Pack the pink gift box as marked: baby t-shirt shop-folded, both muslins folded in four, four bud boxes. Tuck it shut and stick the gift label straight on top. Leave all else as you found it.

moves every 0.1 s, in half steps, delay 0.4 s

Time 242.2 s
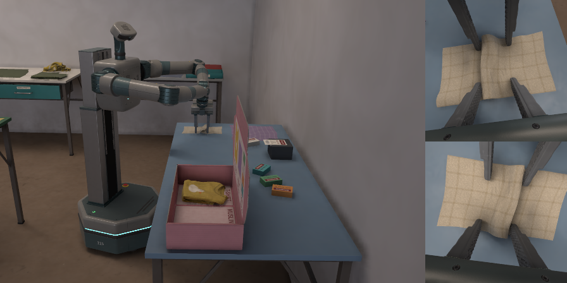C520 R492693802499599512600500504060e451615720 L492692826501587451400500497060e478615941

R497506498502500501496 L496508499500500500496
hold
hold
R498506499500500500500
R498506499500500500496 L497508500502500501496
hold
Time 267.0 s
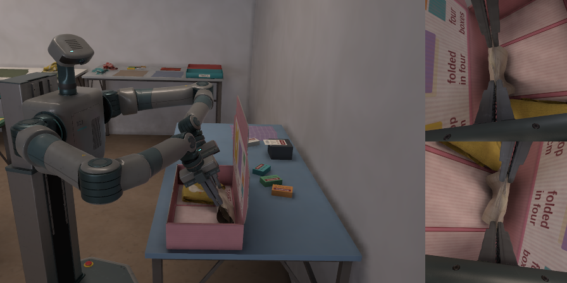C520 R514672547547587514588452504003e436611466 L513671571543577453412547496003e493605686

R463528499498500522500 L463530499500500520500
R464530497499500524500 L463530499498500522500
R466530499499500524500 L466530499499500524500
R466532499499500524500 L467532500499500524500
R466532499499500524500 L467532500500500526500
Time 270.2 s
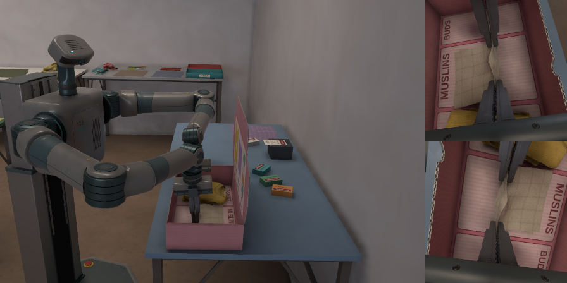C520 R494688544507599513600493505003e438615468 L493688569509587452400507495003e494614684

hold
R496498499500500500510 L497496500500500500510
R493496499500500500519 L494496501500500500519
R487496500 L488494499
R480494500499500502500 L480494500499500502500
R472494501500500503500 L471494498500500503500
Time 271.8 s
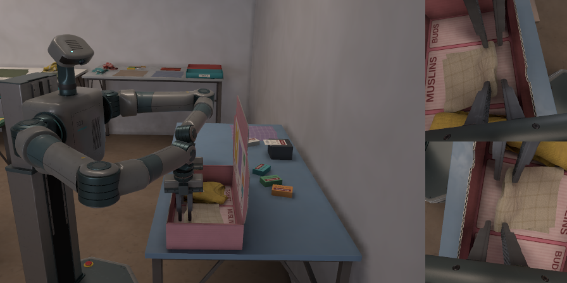C520 R484686543502599512600498505022e435612465 L483685568505587452400502495022e494612683

R500460500 L502458501500500497500
R500460500500500497500 L502458501e497468500
R503458500500500497500 L502460501501500496500
R504460501499500494500 L503460500501500496500
R506460502 L504460501501500496500
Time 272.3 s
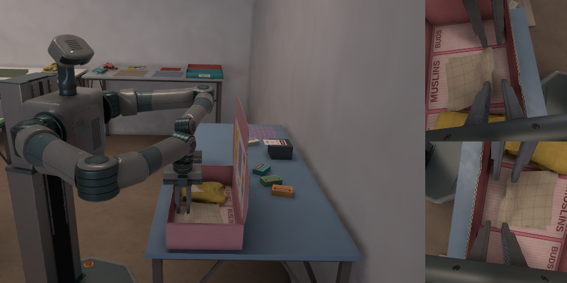C520 R483678543500599513600499505022e434608464 L482677568503588452400501495022e494608683

R506460502499500494500 L507460501
R506460502501500496500 L507460501501500496500
R509460502501500496500 L509460502499500494500
R510460500501500496500 L510460500
R512460501 L510462500501500496500
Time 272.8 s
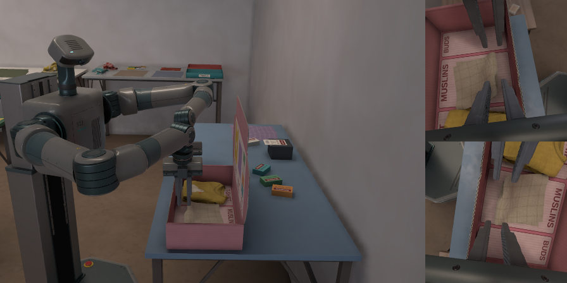C520 R484670543503599512600497505022e434604464 L483669568505587452400503495022e494601683

R512462501501500496500 L512462501501500496500
R512466501 L512464501
R510468500500500497500 L510468500500500497500
R507474501500500497500 L507476501500500497500
R504482501 L504482501
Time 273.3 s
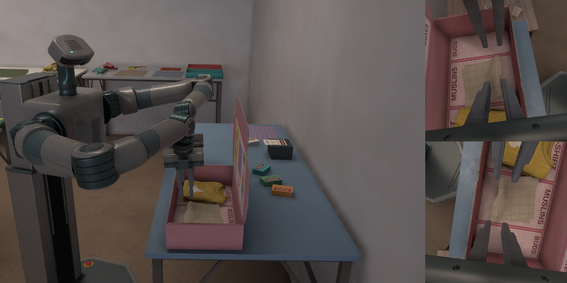C520 R486662543506599513600494505022e434600465 L485661568508587452400506495022e493596684

R502490501 L502490501
Re502494501
hold
hold
hold
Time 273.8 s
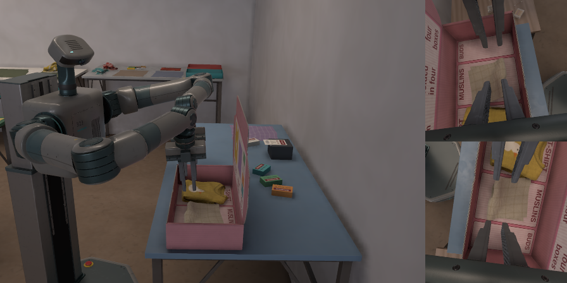C520 R488656543508599513600492505022e434597465 L488655568510587452400508495022e492593684

hold
R493496499498502499503 L497496508503502500503
R487494500497504500510 L495494516506504499510
R473490499496508502500 L490490533513508500500
R460484499496514505510 L483486548520512500510
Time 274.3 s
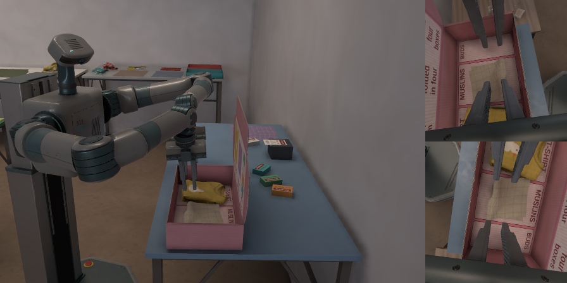C520 R488656543508599513600492505022e434596465 L488655568510587452401509495022e492593684

R448480498494518505500 L479484562527516501500e489462504
R441476497494520505510 L476480573532518502510
R436476498492520507500 L473478580536520503500
R433474499492522507510 L473476583536520503510
R433474499491522508500 L475476584536520503500
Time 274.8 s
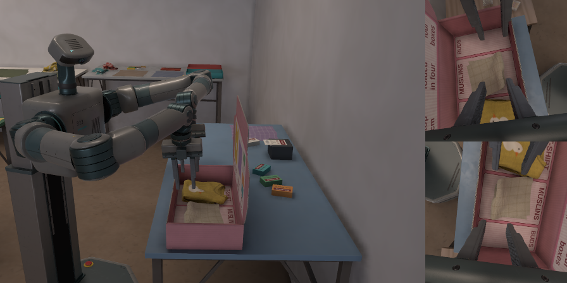C520 R484654543507599510600493500042e433595465 L486653574508591459400509500042e491590686

R433474499493522509508 L476478583536520503507
R438476498494520508500e488470499 L478478577534518501500
R444478500495518506500 L479480570532516502503
R458484498495514504500 L482484552524512501500
R470488500496510505500 L487488536517508501500
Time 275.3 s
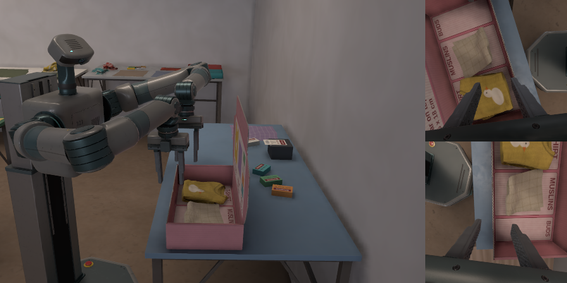C520 R471649542504600504599497485070e431589464 L482649590502598481401505516069e489582687

R483494499 L494494521
R490496500499502502503 L497496510504502501500
hold
R497498500
hold
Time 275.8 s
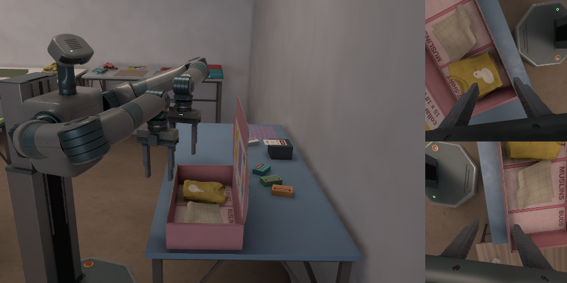C520 R462646542501600500597500474070e429584464 L478646602501600499403501526072e487577687

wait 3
B500501500
B500506501
B500512503
B500519505
B500525506
B500532508
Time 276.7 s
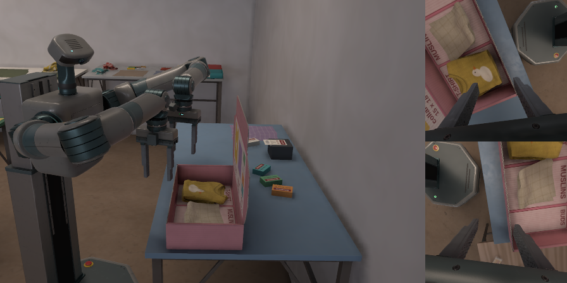C520 R462646542500600500596500474073e429583464 L478646603500600500404500526072e487576687

B500537509
B500542511
B500547512
B500553513
B500557514
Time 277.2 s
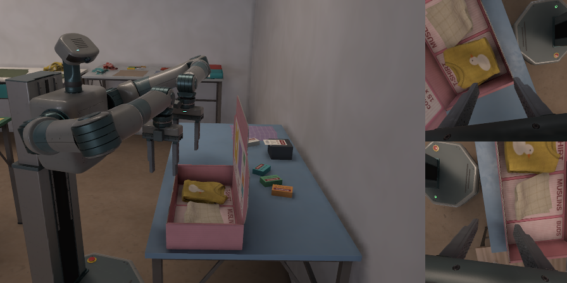C520 R466646554500600500597500475073e434583476 L481646615500600500403500524072e488576700

B500561515
B500564516
B500567517
B500570517
B500572518
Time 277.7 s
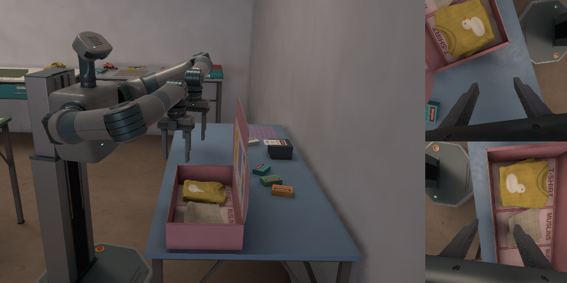C520 R474646585500600500598500480073e447583505 L487646646500600500402500520072e490576732

B499573518
B499573518
B500574518
B500574519
B499573518
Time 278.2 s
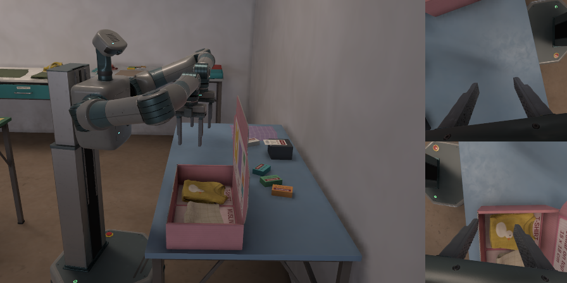C520 R485646628500600500599500486073e462583546 L494646690500600500401500514072e491576775

B499571518
B500569517
B500567517
B500564516
B500560515
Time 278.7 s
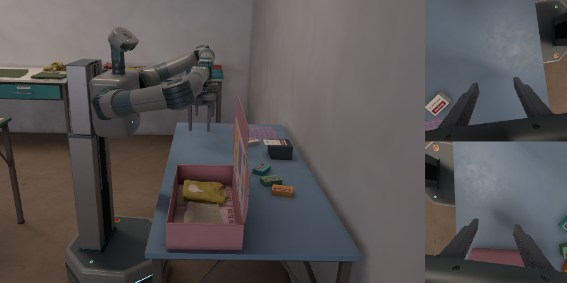C520 R493646675500600500600500493073e475583592 L497646738500600500400500507072e489576822

L497498498 B500556514
Le500496497 B500551513
B500546511
B500541510
B500536509
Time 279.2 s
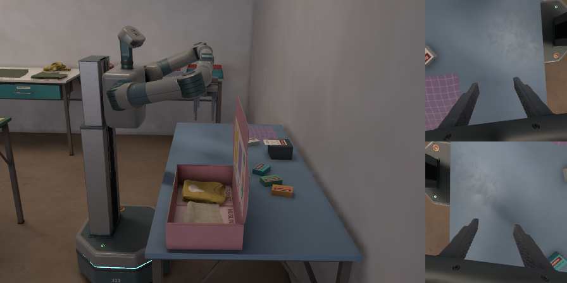C520 R497646718500600500600500499073e485583634 L497646781500600500400500501072e484576864

B500530508
B500524506
B500518504
B500511503
hold
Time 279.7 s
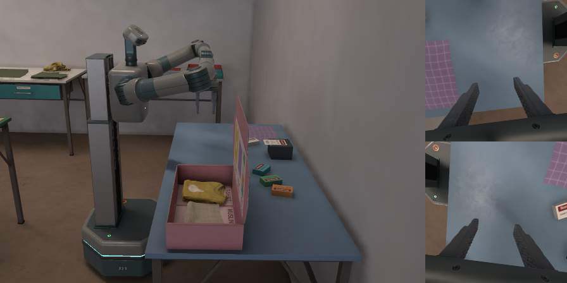C520 R498646747500600500600500503073e489583662 L496646810500600500400500497072e479575892

hold
hold
hold
hold
hold
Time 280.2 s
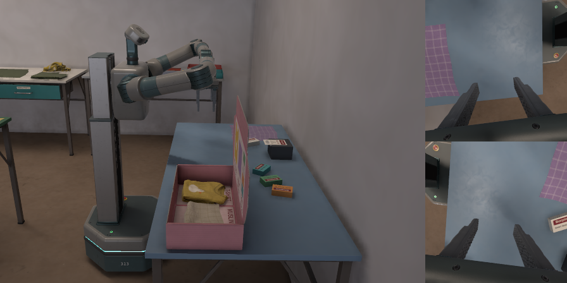C520 R498646757500600500600500505073e491583672 L495646820500600499400500495072e477575902

hold
hold
R506498502 L506498502
R515498507 L516498505
R533500513 L537500511
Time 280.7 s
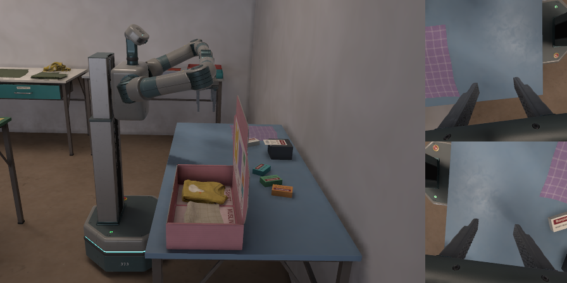C520 R498646756500600500600500505073e491583672 L495646819500600500400500495072e477575902

R549502518500502500500 L553502516500502500500
R567506524 L572506521
R580508527 L586508523
R586512529500502500500 L594512525501502498500e515520491
R588514530501504498500 L596514526501504498500
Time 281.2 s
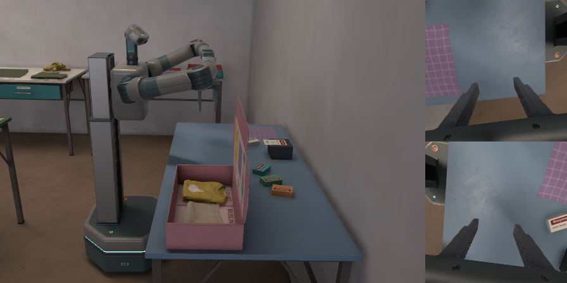C520 R501646758500600500600500505073e492584673 L499646820500600500400500495072e477576902

R589518529 L594518525
R589520529500504497500 L594520525
R588524527e524516554 L594524525500502497500
R589526529 L594526525500504497500
R588528527500502497500 L593528524
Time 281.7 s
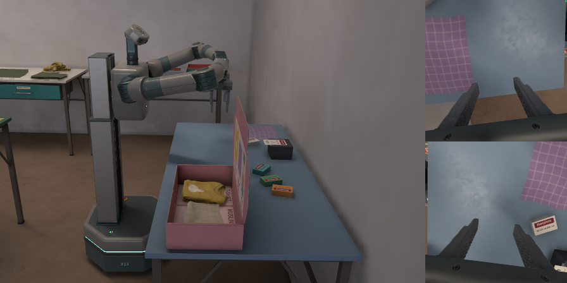C520 R518648764499600500600501503073e496587681 L517648825499600500400499497072e479580902

R586528529501504498500 L591528523
R588530527 L591530523501502498500e529524462
R588532527 L592532521501502498500
R588536527500502497500 L591534520
R586540526 L588540520
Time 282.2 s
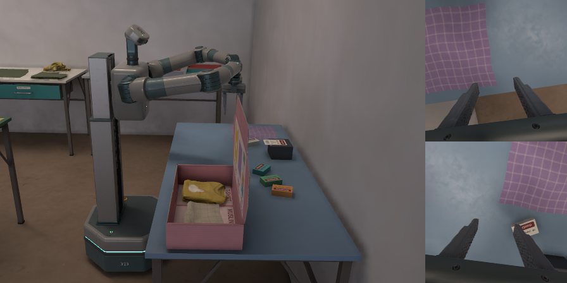C520 R537654770499600500600501501073e501590691 L537654830500600500400500499072e484586898

R584544525 L587544519500502497500
R580548524 L582550518
R572550521 L575550515
R564546519 L563546513
R547536514 L547534508
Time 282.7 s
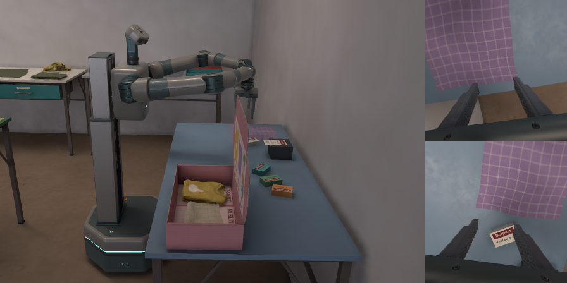C520 R556661775499600500600501499073e505596705 L556661835499600500400499500072e490592890

R531522509 L531522506
R515512504 L516510502
R506504499501502498500
L501500498
R498498499
